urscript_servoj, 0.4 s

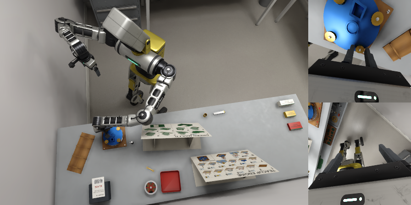R joints 115 58 -81 130 120 -104 76, 290 -200 330, 0 0 -100, -1 -100 0, 110. L joints 82 12 -99 66 88 -77 111, 518 46 68, -1 0 -100, 83 -56 0, 31. Torso joints 451. Base. Camera 556 471 1329, -30 -20 -93, -59 80 2
servoj([2.0043, 1.0178, -1.4183, 2.2623, 2.0921, -1.8107, 1.3320]) # right
rq_move(0) # right
servoj([1.4379, 0.2099, -1.7352, 1.1573, 1.5327, -1.3441, 1.9431]) # left
rq_move(184) # left
set_torso([0.451])
set_base([0.000, 0.000, 0.0000])

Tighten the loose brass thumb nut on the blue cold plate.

servoj([2.0014, 1.0185, -1.4201, 2.2652, 2.0882, -1.8079, 1.3324]) # right
servoj([1.4274, 0.2143, -1.7251, 1.1583, 1.5213, -1.3446, 2.5225]) # left
set_torso([0.453])
